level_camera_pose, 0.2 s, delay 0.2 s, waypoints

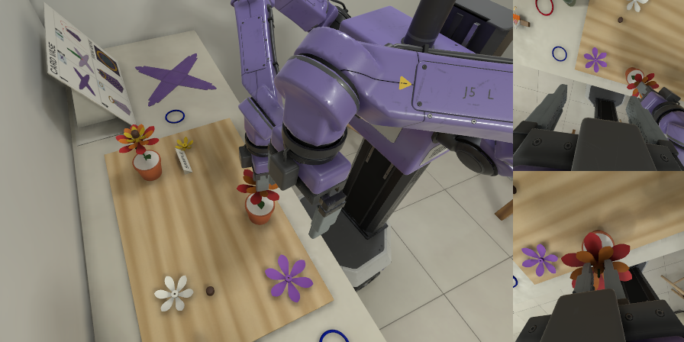R 19 578 408, 0 100 0, -22 0 98, 20. L 66 383 236, 0 100 0, -51 0 86, 94. Camera 1498, 1 80 60, 100 -2 0
R505645352500600500478500598020 L517596309500600500449500586094

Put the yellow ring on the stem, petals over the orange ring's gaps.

R502637355500600500477500597020
